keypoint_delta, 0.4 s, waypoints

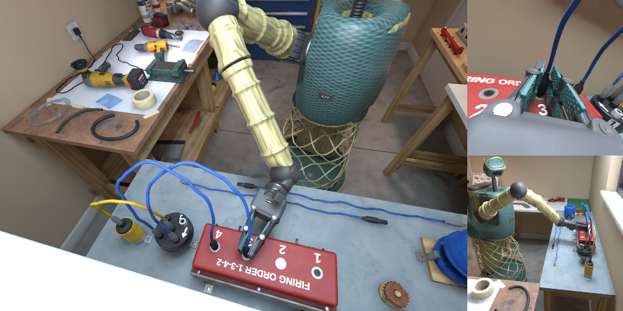R -7 543 142, -50 6 -87, -87 0 50, 16. Base. Camera 1536, -6 79 61, 100 8 0

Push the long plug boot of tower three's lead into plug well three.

R499517498487507508515507492 B500500500
